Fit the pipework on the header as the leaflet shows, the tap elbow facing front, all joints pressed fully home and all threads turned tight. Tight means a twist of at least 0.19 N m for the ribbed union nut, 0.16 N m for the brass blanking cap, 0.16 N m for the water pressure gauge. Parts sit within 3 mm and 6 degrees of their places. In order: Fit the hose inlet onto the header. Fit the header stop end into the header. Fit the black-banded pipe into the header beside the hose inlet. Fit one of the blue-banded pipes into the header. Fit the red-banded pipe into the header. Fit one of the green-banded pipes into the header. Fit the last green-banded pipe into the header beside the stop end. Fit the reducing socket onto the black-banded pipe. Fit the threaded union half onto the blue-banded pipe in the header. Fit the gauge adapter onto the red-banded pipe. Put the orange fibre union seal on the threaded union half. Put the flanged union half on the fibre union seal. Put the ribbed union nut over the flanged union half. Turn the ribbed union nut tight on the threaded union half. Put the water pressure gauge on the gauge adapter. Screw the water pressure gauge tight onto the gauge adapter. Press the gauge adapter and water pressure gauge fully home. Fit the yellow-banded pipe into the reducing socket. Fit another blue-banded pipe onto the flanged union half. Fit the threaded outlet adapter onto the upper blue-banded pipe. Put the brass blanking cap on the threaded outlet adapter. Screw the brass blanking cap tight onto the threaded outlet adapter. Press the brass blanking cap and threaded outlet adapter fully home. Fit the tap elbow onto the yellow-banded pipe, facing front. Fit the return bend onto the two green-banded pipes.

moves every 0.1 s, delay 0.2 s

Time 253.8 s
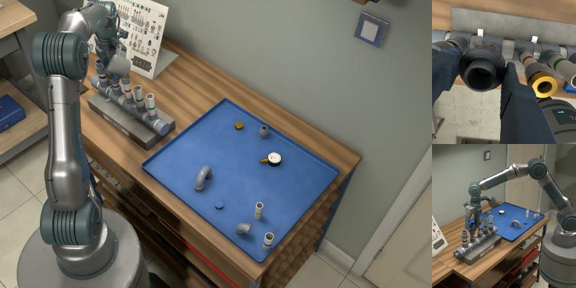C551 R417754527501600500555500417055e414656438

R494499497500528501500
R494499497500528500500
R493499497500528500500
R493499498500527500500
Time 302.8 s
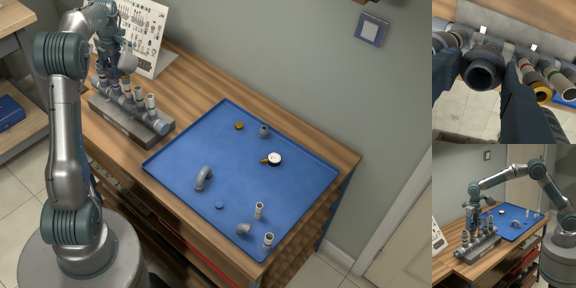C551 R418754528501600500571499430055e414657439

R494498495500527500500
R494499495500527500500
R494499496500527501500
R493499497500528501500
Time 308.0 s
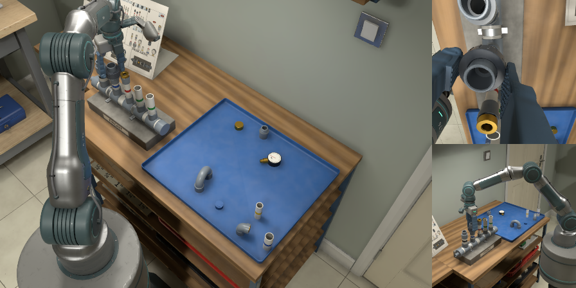C551 R419754536500600500591500541054e415662445

R501499495499516500500
R500498497499508500500
R500499498500503500500
hold
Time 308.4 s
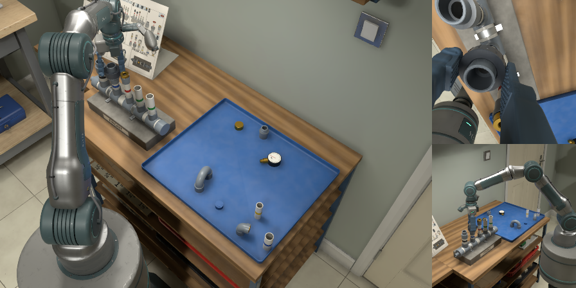C551 R420754534500600499598500518055e415661444

hold
hold
hold
R500497499500500500509
R501495499500500500511
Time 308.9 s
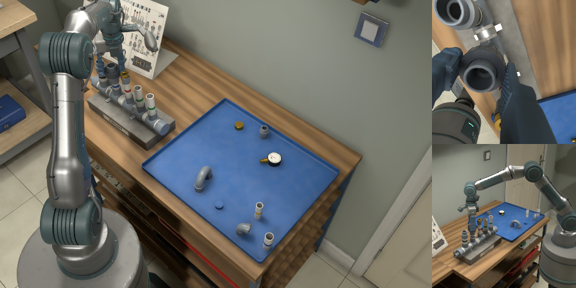C551 R420754534500600500599500517054e415661444

R502487499
R503480499
R502476499
R501479499500499500500
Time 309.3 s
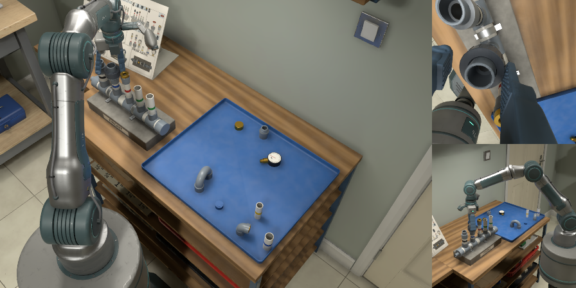C551 R420750534500600500599500517065e415660443

R500486501500492500500
R499494503500483500500
R497499506500472500500
R495499508500463500500
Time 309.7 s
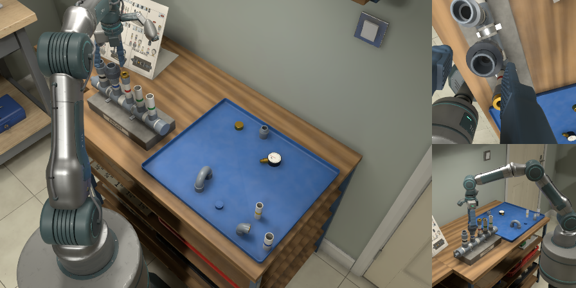C551 R420745535500600500596500528065e415660443

R493498509500453500500
R491498509500446500500
R488499507501441500500
R485499505501440500500
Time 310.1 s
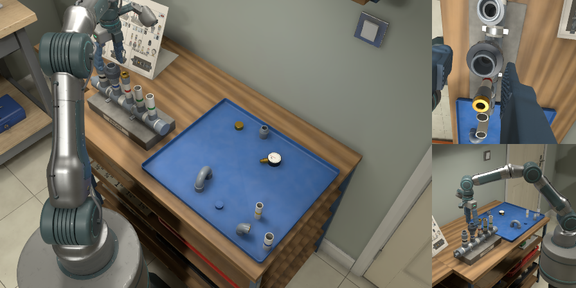C551 R418745539500600499562501578065e414663446

R484498501501440500500
R484499499500440500500
R485498495500441501500
R486499492500441501500
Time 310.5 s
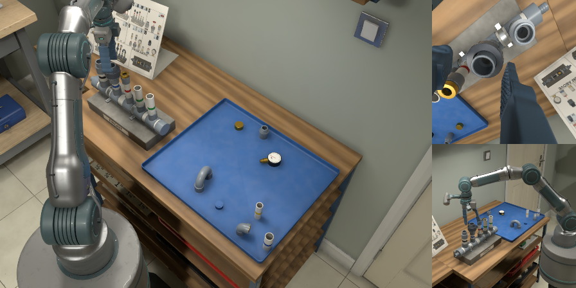C551 R412745541501600499494501600065e412664447

R488498489501441501500
R490498487501440500500
R492498485500440500500
R494498484499440500500
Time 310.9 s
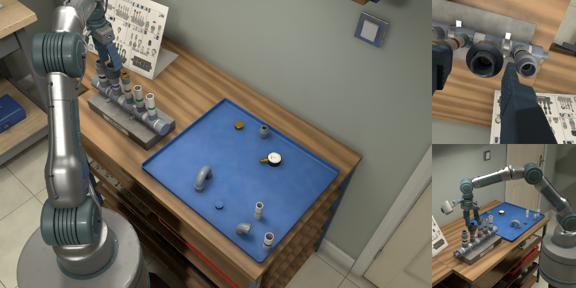C551 R407745537501600500416501554065e410661444

R498498483499441500500
R502498482500441501500
R506499483500440501500
R509499485499440500500
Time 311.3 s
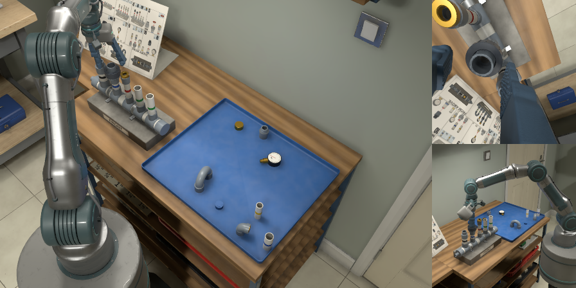C551 R405745531501600500403501474065e409657439

R510499487499440499500
R512498489500441500500
R514498492500441500500
R516498495500441500500
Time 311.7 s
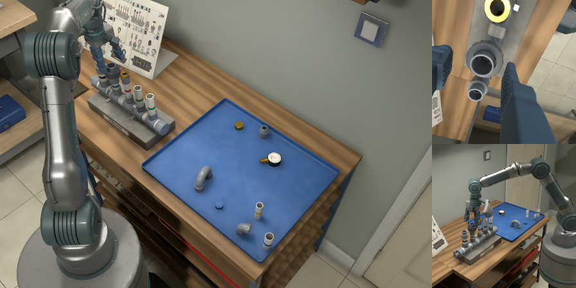C551 R409745526500600500455500411065e411654435

R516499499500440499500
R516499501500440499500
R515499504500440499500
R513499507500442499500
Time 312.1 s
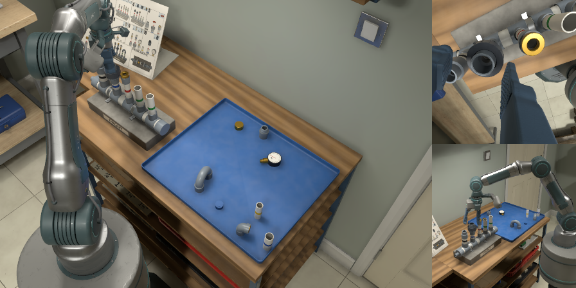C551 R416745526500600500535500406065e414654435

R509498508500448499500
R507498508500456499500
R504498506500466499500
R503500505500476500500
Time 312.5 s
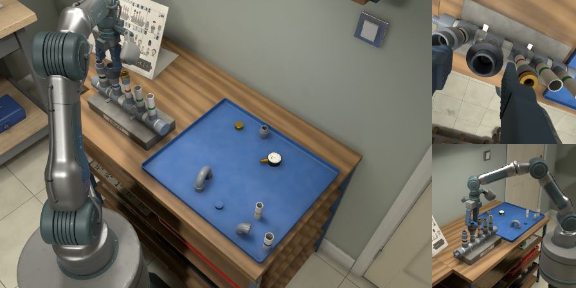C551 R420745530500600499589499454065e415656438

R501506502501487500500
R501514500
R500518498
R500517499500501500497
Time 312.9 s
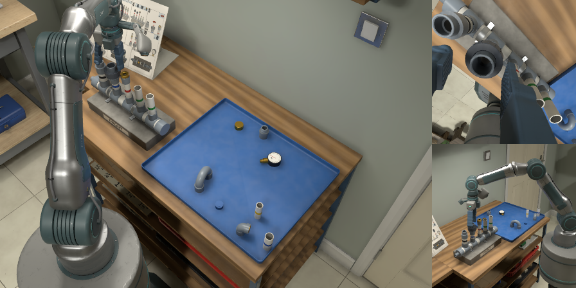C551 R420748531500600499597500476065e415658440

R499512499
R499507499
R499502498
hold
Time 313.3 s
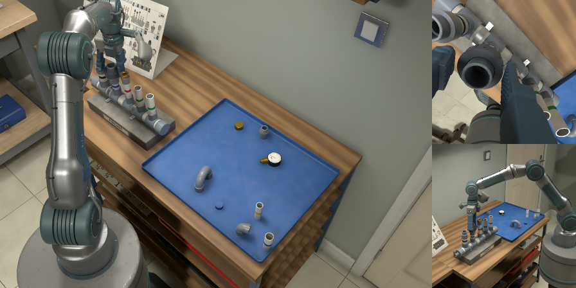C551 R420754531500600499597499475062e415659441

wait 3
R499498499500500500494
R498498499500500500492
hold
R499499499
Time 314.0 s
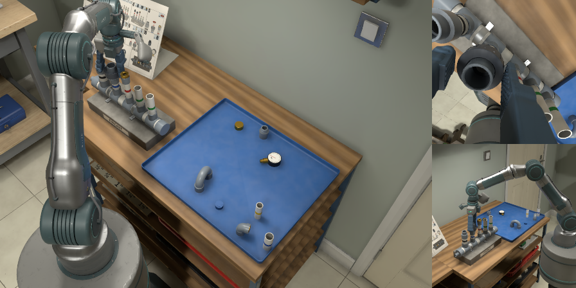C551 R420754531500600499597499475062e415659442

R500500499501500500495
R500501499501500500490
R500502498500500500490
R500503498500500500490
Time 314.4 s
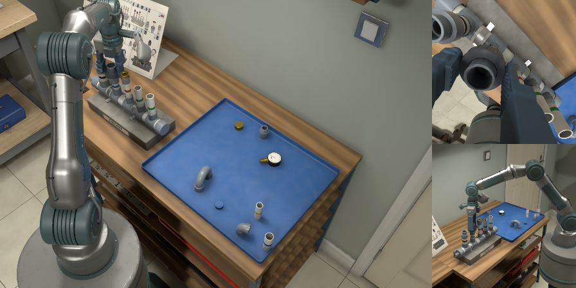C551 R419754531500600500597500475054e415659441

R500505498
R500507498
R500508498
R500509498
